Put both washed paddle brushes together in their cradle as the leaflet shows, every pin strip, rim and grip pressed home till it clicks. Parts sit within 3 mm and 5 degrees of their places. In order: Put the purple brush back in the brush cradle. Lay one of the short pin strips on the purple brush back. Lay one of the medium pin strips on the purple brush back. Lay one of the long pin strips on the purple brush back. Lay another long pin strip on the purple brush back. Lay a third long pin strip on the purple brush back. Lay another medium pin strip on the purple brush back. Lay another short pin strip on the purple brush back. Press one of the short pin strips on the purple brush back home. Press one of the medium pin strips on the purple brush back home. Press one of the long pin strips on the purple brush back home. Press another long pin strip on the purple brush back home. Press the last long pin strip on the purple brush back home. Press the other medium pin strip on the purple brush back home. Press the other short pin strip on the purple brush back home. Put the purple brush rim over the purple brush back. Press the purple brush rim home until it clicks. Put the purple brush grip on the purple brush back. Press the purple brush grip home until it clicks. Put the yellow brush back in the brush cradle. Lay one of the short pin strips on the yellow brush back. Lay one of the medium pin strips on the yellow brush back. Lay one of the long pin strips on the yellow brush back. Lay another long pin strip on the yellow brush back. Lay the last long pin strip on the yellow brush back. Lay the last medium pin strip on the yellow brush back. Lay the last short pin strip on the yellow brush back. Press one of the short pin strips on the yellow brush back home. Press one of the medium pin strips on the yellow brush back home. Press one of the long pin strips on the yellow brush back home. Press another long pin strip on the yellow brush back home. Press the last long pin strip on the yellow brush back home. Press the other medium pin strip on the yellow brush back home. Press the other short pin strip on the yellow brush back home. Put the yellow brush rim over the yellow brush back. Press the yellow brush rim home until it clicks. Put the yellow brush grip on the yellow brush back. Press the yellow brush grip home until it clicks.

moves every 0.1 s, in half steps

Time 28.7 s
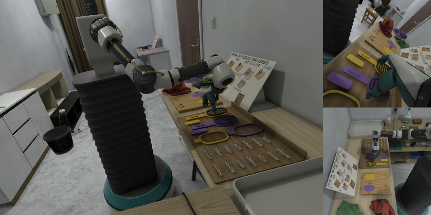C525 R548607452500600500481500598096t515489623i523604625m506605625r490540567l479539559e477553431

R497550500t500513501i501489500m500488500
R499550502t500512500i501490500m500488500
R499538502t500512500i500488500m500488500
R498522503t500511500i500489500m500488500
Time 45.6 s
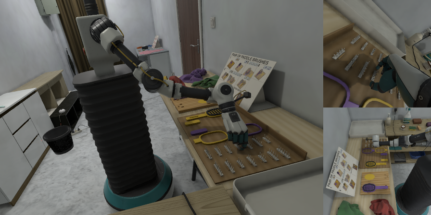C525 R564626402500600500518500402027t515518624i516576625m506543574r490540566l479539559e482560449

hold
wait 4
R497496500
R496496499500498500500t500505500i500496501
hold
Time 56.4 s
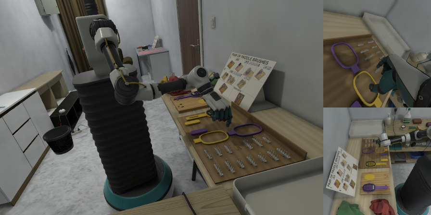C525 R552608418501600500553500415037t515511624i515582626m506544574r490540566l479539560e456559425

R508518385499570502500
R506534409499558502500
R500544444499538502500
R498546474499520502500
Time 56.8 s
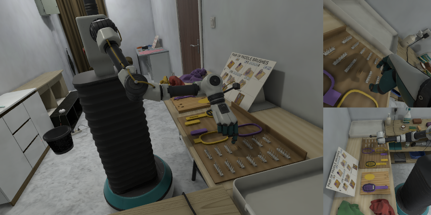C525 R554614401500600500522500402037t515511624i515582626m506544574r490540566l479539560e466560431

R496538492
R497524500500502500500
R499510502
R499502502
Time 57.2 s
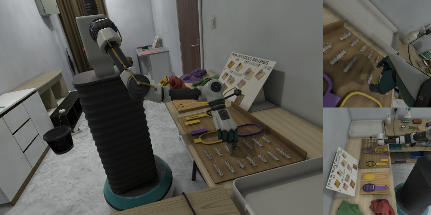C525 R554620400500600500519500402037t515511624i515582626m506544574r490540566l479539560e468562434

hold
hold
R499506502
R497516500
R497522500
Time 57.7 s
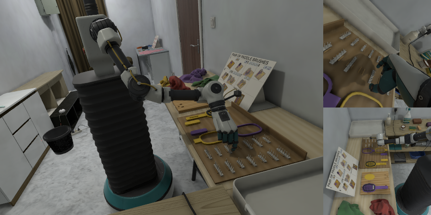C525 R554622400500600500519500402037t515511624i515582626m506544574r490540566l479539560e468563436

R499518502
R499510502
hold
hold
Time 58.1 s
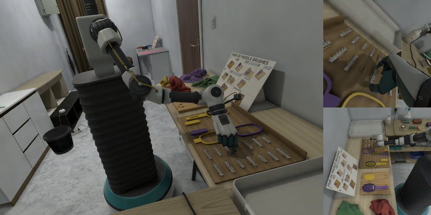C525 R554626400500600500519500402037t515511624i515582626m506544574r490540566l479539560e469563437

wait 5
Rt500506500i500496500
R497496500
Ri500495500
Rt500504500i500495500
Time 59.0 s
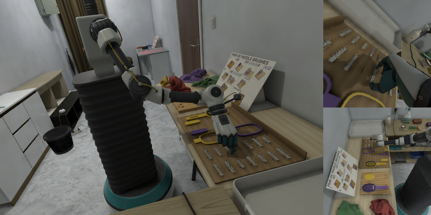C525 R553626400500600500519500402030t515516624i515579626m506544574r490540566l479539560e469563437

Rt500503500i500495500
Rt500504500i500495500
Rt500503499i500496499
Rt501509498i501491498m500500498r500501498l500501498
Rt501514497i501486497m500500497r500500497l501500497
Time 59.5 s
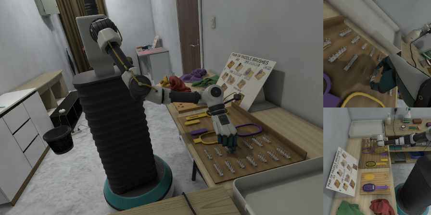C525 R553626400500600500519500402027t515518624i515575625m507544573r490540565l478539559e469563437

Rt501514498m500500497r500500497l501501497
Rt501514498i502486498m500500497r500500497l501501497
Rm500500497r500500497
Rm500500497r500500497l500500498
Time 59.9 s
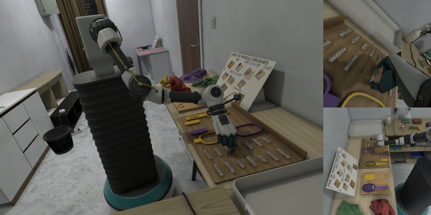C525 R553626400500600500519500402026t515519624i516574625m507544569r490540561l479540555e469563437

Rm500500497r500500497l500500498
hold
Rm500500497r500501498l500501498
R498488503
R498474503t501514498m500500497r500501498l500501498
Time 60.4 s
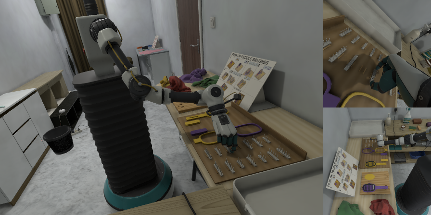C525 R553625400500600500519500402026t515519624i516574626m507544565r490541558l478541552e468563437

R498454503498498499500
R497436510500494500500
R496428537500480500500m500501499r499502499
R495434573500458500500
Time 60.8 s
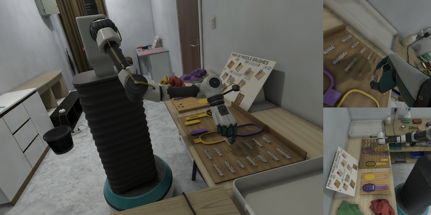C525 R553614403501600500525500403026t515519624i516574626m507544563r490542556l478541551e465560430

R493452607499436502500
R490472628500424503500
R492488636502420501500
R492496639502418501500
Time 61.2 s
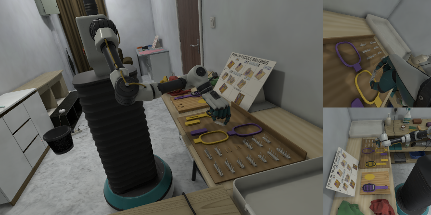C525 R552608427500600500568500427026t515519624i516574626m507545562r490543556l478541551e455561426

R494498643502416501500
R494498643501416498500
R494500640501416498500
R494500640503416500500
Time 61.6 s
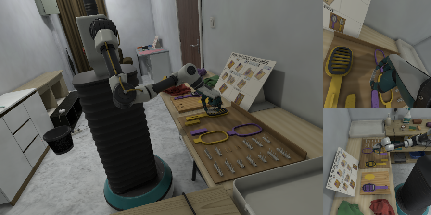C525 R550608455500600499597500477026t515519624i516574626m507545562r490543556l478541551e450569434

R494498643502416501500
R494496643502416501500
R496498641501416498500
R494498643501416498500
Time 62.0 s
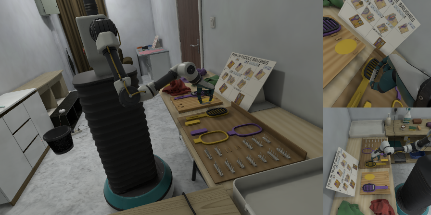C525 R548608480499600499596501528026t515519624i516574626m507545562r490543556l478541551e452577451

R493498642502416501500
R493496645502416501500
R494496643503416500500
R493498642502416501500
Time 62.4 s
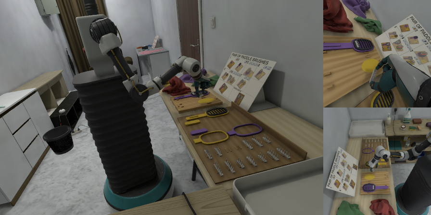C525 R547608512500600499559501581026t515519624i516574626m507545562r490543556l478541551e460580473

R492498639500416500500
R492498636500420500500
R492502622501428498500
R493510603500440500500
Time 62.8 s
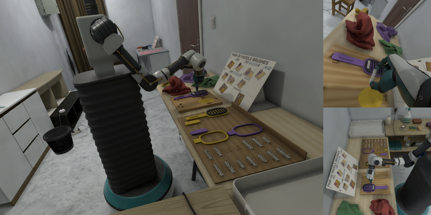C525 R545609539500600499506501600026t515519624i516574626m507545562r490543556l478541551e472573497

R494518574500456500500
R495524545502472501500
R495526524503486500500
R497520508501494498500t502514498i500486497
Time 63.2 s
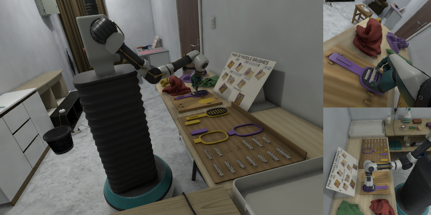C525 R545614550499600500483500598026t515519624i516574626m507545562r490543556l478541551e477567505

R498510503
hold
hold
hold
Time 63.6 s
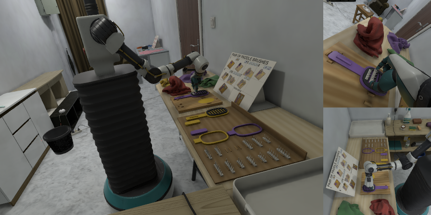C525 R545616551500600500482500598026t516518624i514574625m507545562r490543556l478541551e477567506

R499502502
R499506502501498498500
R497506500
R497502500
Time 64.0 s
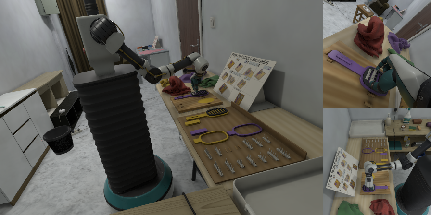C525 R545617551501600500481500598026t516518624i514574625m507545562r490543556l478541551e477567505

R497502500t500514497
R497504500
R497506500
R497506500
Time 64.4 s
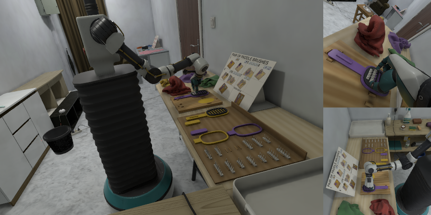C525 R545618551501600500481500598026t516519624i514574625m507545562r490543556l478541551e477567505

hold
R500500500
hold
hold
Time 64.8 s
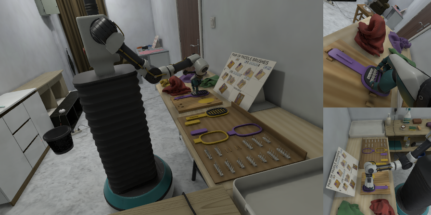C525 R545619550501600500481500598026t515518624i514574625m507545562r490543556l478541551e477567505

hold
R497498500t500507499i501493499
Rt500499500i500499500
Rt500498500i500502500
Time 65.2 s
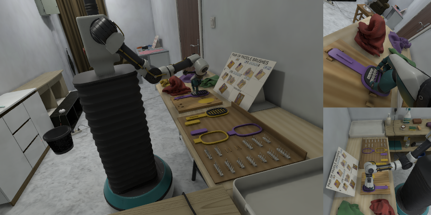C525 R545619550501600500481500598027t515518624i514574625m507545562r490543556l478541551e477567505

R497498500t500496500i500504500
Rt500495500i500507500m500499503r500499502l500499501
Rm500499506r501497503l501497503
Rt500498500i501503500r500498506l501498505
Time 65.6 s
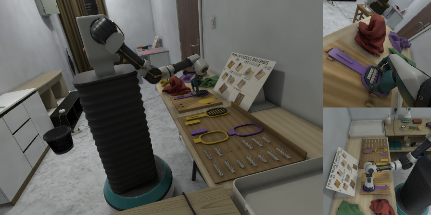C525 R545619550501600500481500598034t515513624i514580625m507544564r490542557l478541552e477567505

R498488503m500500506r500499504
R498474503m500500506
R497458493500506500500r500500502l500500502
R496446475500514500500m500500503r500500502
